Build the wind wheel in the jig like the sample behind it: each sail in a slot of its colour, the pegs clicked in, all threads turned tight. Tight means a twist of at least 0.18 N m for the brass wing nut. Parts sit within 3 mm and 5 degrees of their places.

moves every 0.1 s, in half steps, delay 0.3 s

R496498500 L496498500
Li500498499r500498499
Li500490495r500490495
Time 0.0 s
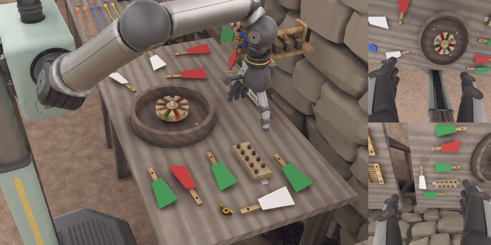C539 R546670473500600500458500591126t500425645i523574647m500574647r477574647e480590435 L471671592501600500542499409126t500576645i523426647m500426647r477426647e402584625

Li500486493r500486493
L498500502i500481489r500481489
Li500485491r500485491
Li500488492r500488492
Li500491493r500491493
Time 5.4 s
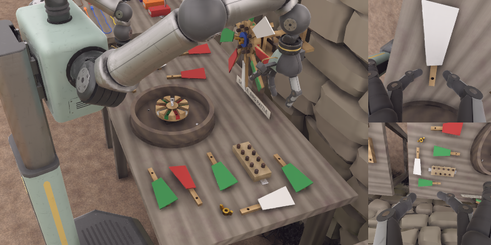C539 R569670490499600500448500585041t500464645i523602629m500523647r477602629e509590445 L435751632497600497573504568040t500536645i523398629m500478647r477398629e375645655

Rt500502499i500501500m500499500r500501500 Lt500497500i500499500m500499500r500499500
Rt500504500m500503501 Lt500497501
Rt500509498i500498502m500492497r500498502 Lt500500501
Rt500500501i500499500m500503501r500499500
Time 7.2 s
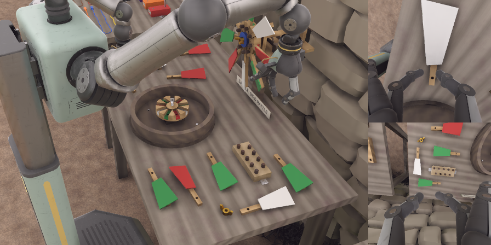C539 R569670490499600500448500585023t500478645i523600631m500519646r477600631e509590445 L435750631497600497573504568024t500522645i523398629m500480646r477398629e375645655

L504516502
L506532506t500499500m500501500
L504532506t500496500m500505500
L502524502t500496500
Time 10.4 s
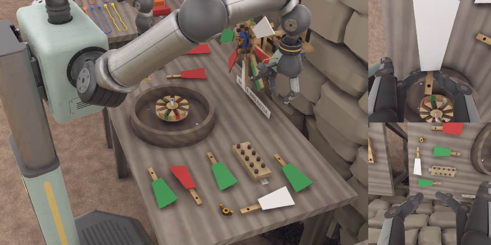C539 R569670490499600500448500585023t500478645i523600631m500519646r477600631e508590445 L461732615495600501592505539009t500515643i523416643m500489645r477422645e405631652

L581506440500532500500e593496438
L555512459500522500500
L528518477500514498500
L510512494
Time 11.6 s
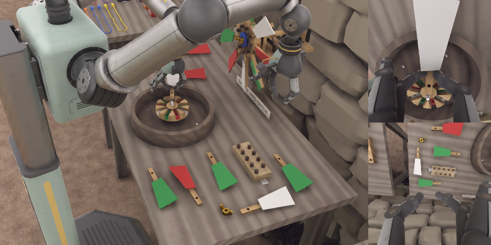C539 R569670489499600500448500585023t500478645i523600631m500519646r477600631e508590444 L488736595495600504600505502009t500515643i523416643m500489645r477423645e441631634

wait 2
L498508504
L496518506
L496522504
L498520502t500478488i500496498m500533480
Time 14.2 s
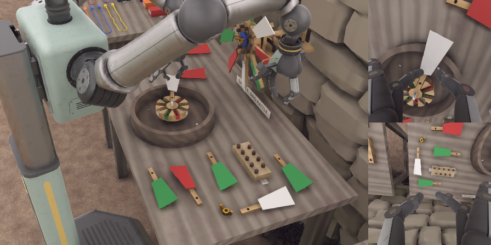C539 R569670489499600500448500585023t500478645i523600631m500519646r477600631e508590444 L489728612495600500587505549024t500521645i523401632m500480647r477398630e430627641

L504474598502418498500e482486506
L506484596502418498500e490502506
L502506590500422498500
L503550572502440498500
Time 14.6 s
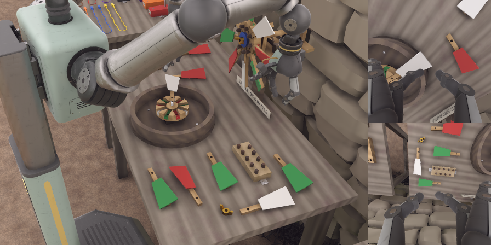C539 R569669490500600500448500585023t500478645i523600631m500519646r477600631e508589444 L491722634497600496541505591024t500521645i523400632m500480647r477398629e423625644

L501592548502460498500
L500608522502480500500
L498604504
L498580496
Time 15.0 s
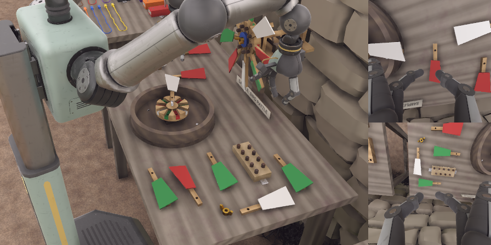C539 R569669490500600500448500585023t500478645i523600631m500519646r477600631e508589444 L492728652500600496491504599024t500521645i523400632m500480647r477398629e423634646

L496554496
L496528496i500498498
Li500497498
Li500496496
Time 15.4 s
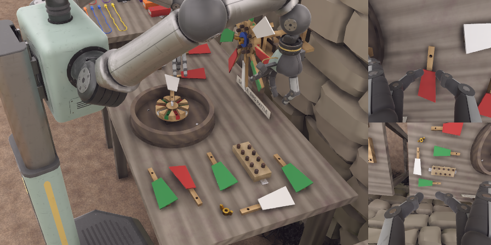C539 R569670490499600500448500585023t500478645i523600631m500519646r477600631e508589444 L493748654500600496485504599024t500521645i523400632m500480647r477398629e426644645

Li500496497
hold
hold
hold
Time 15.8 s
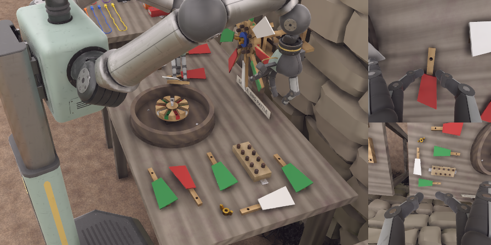C539 R569669490499600500448500585023t500478645i523600631m500519646r477600631e508589444 L492750653500600496485504599024t500521645i523398630m500480647r477398629e426645646

L498498498
hold
hold
hold
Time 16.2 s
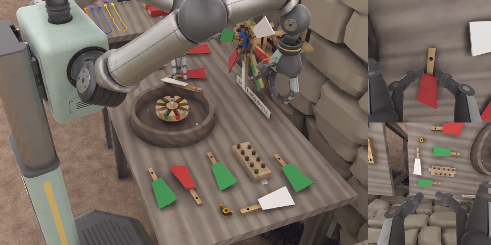C539 R569670490499600500448500585023t500478645i523600631m500519646r477600631e508589444 L492750653500600496485504599024t500521645i523398630m500480647r477398629e426645646

L504516500
L506532502t500498500i500499499m500502500
L504534500t500495500m500506500
L502524500
L498512500t500495500m500506500
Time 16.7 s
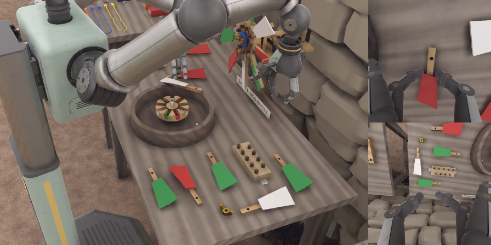C539 R569669490500600500448500585023t500478645i523600631m500519646r477600631e508589444 L493753653500600496485504599024t500521645i523399630m500480647r477398629e428647645

Lt500495500m500506500
L496502498t500495499m500509497
Lt500483492i500501501m500526486r500505504
Lt500473485i500504503m500540473r500506505
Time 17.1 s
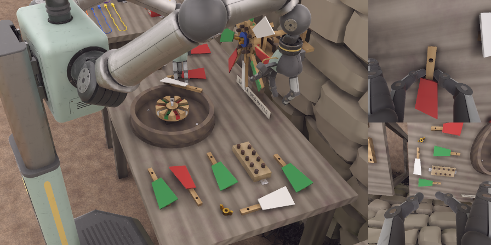C539 R569669490499600500448500585023t500478645i523600631m500519646r477600631e508589444 L494757654500600496485504599014t500517645i523399631m500486647r477398629e429649644

Lt500470481i500507505m500543468r500506505
Lt500470482i500507505m500543468r500506505
L496496498t500471483i500507505r500507505
L496476498i500507504m500544468r500507505
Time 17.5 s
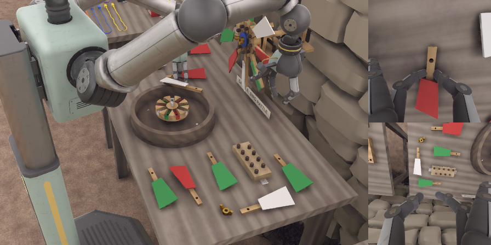C539 R569670490499600500448500585023t500478645i523600631m500519646r477600631e508589444 L494757654500600496485504599009t500515644i523402633m500488646r477402633e429649644

L498454500i500507504r500507504
L500446500i500507504r500507504
L498452498i500507504r500507504
L498470498i500507504r500507504
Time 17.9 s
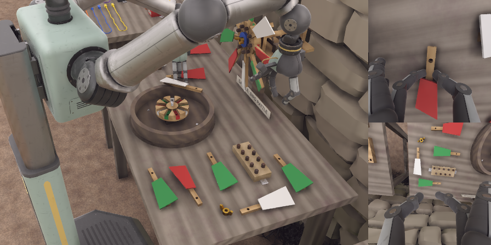C539 R569670490499600500448500585023t500478645i523600631m500519646r477600631e508589444 L494754653500600496485504599009t500514643i523411639m500488646r477410639e427646645

L498488500i500506503r500507503
hold
hold
hold
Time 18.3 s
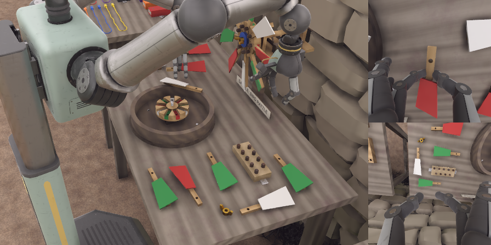C539 R569669489499600500448500585023t500478645i523600631m500519646r477600631e508589444 L494746653501600496485504599009t500514643i523418643m500488646r477417643e426643645

hold
L498470498
L498440500
L498410498
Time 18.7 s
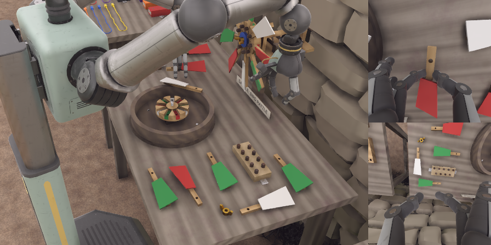C539 R569670490499600500448500585023t500478645i523600631m500519646r477600631e508589444 L494746654500600496485504599009t500514643i523422645m500488646r477422645e426643645

L498392492500498498500e490442498
L503394464498488498500e494436492
L505416432498476500500e500446488
L508462404498466500500e506480492
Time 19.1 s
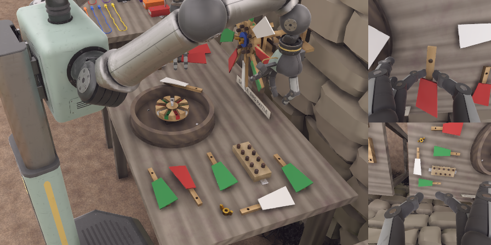C539 R569669490499600500448500585023t500478645i523600631m500519646r477600631e508589444 L494732653501600496485504599009t500514643i523422645m500488646r477422645e424637646

L512504388498460498500e514510496
L512530382496458498500e524526494
L512536382496458496500e530528491
L510538380496458496500
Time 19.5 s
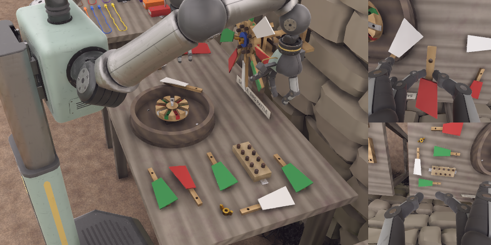C539 R569669489499600500448500585023t500478645i523600631m500519646r477600631e508589444 L496720634503600495462506593009t500514643i523422645m500488646r477422645e423628645

L512536384498460496500
L512534390498462496500
L510534398498464496500
L505532430498474498500
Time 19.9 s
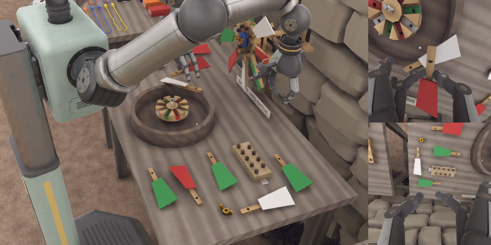C539 R569670490499600500448500585023t500478645i523600631m500519646r477600631e508589444 L499727611507600494439508579009t500514643i523422645m500488646r477422645e428632643

L501530462498486498500
L498516486498494498500
L496504498
hold
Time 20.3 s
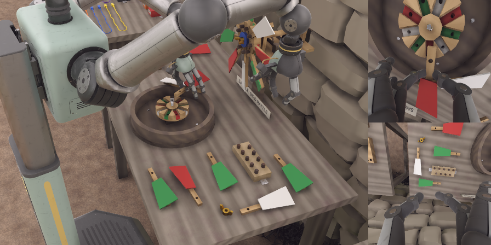C539 R569670489499600500448500585023t500478645i523600631m500519646r477600631e508589444 L501734593509599495423510563009t500514643i523422645m500488646r477422645e438640638

hold
L498506498502500500500
L498516498e510502492
L498520498502500500500
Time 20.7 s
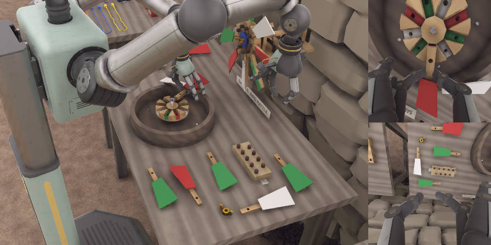C539 R569670490499600500448500585023t500478645i523600631m500519646r477600631e508589444 L501736592510599495422511562009t500514643i523422645m500488646r477422645e438641637

L500518500t500478489m500536477
L496516500t500492497m500514494
L494512498t500501500m500500501
L494508498m500499500
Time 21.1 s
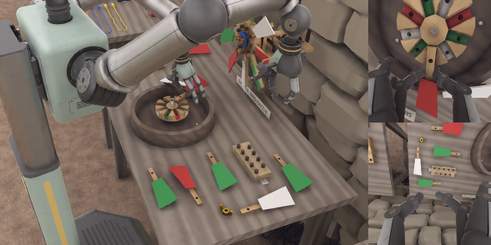C539 R569670489499600500448500585023t500478645i523600631m500519646r477600631e508589444 L501740591510599496422510562009t500514643i523422645m500488646r477422645e440643636

Lt500501500
Lt500501500
Lt500503500i500498499m500498499r500498499
Lt500505500m500497499
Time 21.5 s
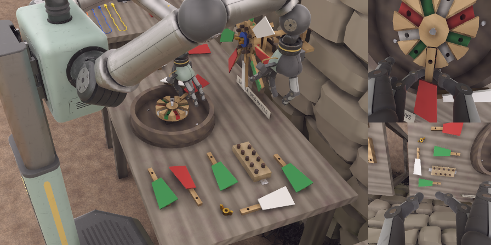C539 R569670489499600500448500585023t500478645i523600631m500519646r477600631e508589444 L501742591510599496422510562014t500516644i523422645m500485647r477422645e440644636

Lm500496500
Li500491495r500491496
Lt500501501i500486492r500485491
Li500486492r500484490
L498496500504500498500i500488491m500499500r500487491
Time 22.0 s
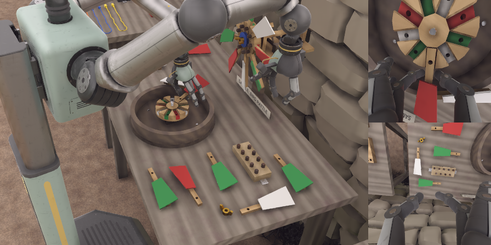C539 R569670489499600500448500585023t500478645i523600631m500519646r477600631e508589444 L501742591510599496422510562020t500520644i523420644m500482646r477421644e440644636

L500494500508500498500i500489492m500502500r500490492
L500492498510500498500t500496500m500505500r500494495
L500492498510500498500
L498494498508500498500t500496500m500505500
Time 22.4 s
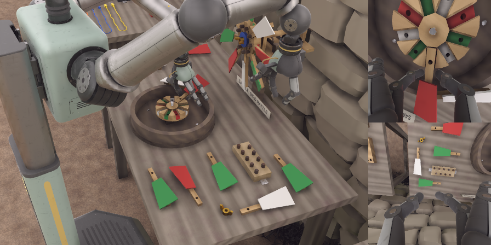C539 R569670489499600500448500585023t500478645i523600631m500519646r477600631e508589444 L501742591510599498422509562023t500521645i523404634m500481647r477402633e441643635

L498496500t500496500m500505500
Lt500501500m500505500
Lt500495498m500509496r500500501
Lt500482492i500504504m500526486r500504503
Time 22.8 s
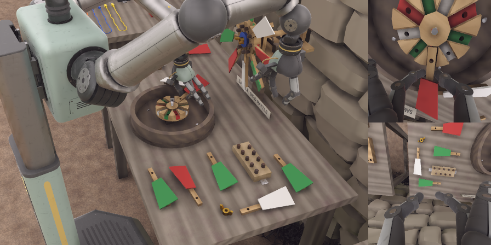C539 R569670489499600500448500585023t500478645i523600631m500519646r477600631e508589444 L501741591511599504422506562015t500518645i523398629m500485647r477398629e443642634

Lt500471484i500506505m500539473r500506505
Lt500469482i500506505m500541470r500508507
L496496500i500506505m500542470r500505504
L496484500498500500500i500506505m500542469r500504503
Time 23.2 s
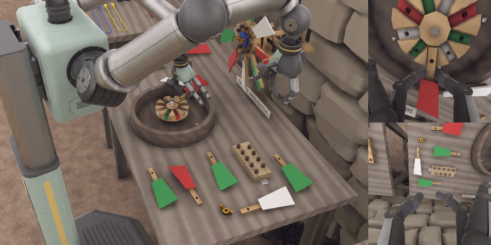C539 R569670489499600500448500585023t500478645i523600631m500519646r477600631e508589444 L502740591511599504422506562010t500516644i523399631m500489646r477401632e443642634

L498470500496500502500i500507505
L498460502490500508500t500471484r500503502e494468502
L498458504486500510500e492460502
L500470504490502506500i500504502e494470500
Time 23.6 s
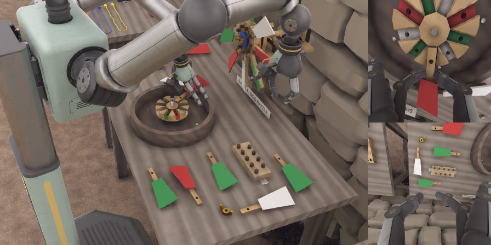C539 R569670489499600500448500585023t500478645i523600631m500519646r477600631e508589444 L501739591511599504422506562009t500515643i523405636m500489646r477408638e443641634

Li500505503r500501501
L496498500498500502500
Li500505502
hold
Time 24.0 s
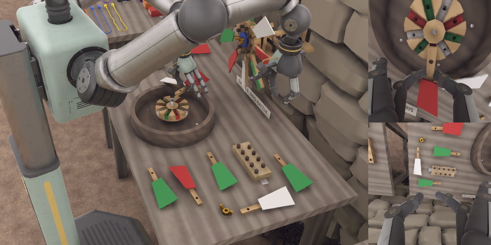C539 R569670489499600500448500585023t500478645i523600631m500519646r477600631e508590444 L502732591506600496422507563009t500515643i523413641m500489646r477411640e441634634

hold
Li500504502r500499499
L498500502
L496502502
hold
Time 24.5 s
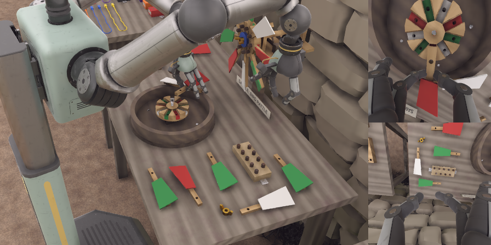C539 R569670489499600500448500585023t500478645i523600631m500519646r477600631e508590444 L501732591505600495422507562009t500515643i523419643m500489646r477413641e441634634

hold
hold
L496490492502518498500
L494484480502538498500
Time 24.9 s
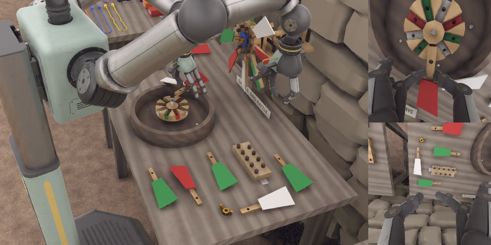C539 R569670489499600500448500585023t500478645i523600631m500519646r477600631e508590444 L501732591505600495422507562009t500515643i523422645m500489646r477416643e441635634

L493484466500558498500
L491488456500576498500
L491490452500584498500e523478474
L491490452498584498500e523476472
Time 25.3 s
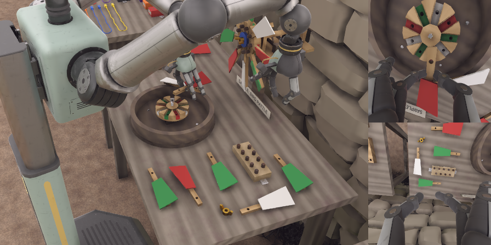C539 R569670489499600500448500585023t500478645i523600631m500519646r477600631e508590444 L501730587505600495441507581009t500515643i523422645m500489646r477416643e442632633

L491490450498586498500e523478470
L491492452498586498500
L491490452498588498500
L491490452498588498500
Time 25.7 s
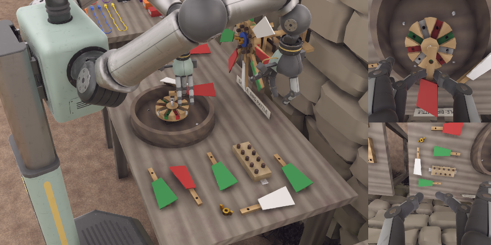C539 R569670489499600500448500585023t500478645i523600631m500519646r477600631e508589444 L499728576502600492501508600009t500515643i523422645m500489646r477416643e446627627

L491492452496586498500e525478460
L491496452496584498500
L491514456498580500500
L493536460498570500500
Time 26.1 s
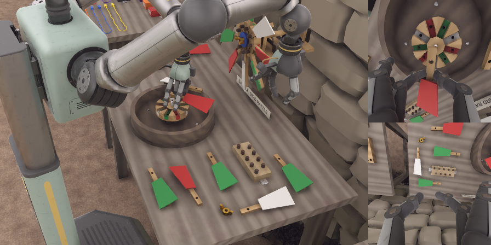C539 R569670489499600500448500585023t500478645i523600631m500519646r477600631e508589444 L497727565498600491563509578009t500515643i523422645m500489646r477416643e451623620

L494548476498544500500
L496546492498518500500
L496528502
hold
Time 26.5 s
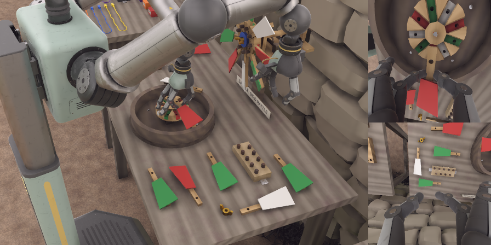C539 R569670489499600500448500585023t500478645i523600631m500519646r477600631e508589444 L496733556494599491592509538009t500515643i523422645m500489646r477416643e458624612

L496498500500500498500
hold
hold
hold
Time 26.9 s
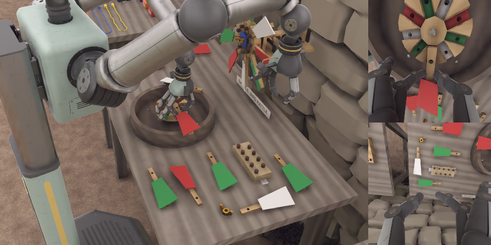C539 R569670490499600500448500585023t500478645i523600631m500519646r477600631e508589444 L496737557494599491593509536009t500515643i523422645m500489646r477416643e458627612

hold
L496506500498500500500
L496514500
L496518500
L496518500t500477489m500534479r500496498
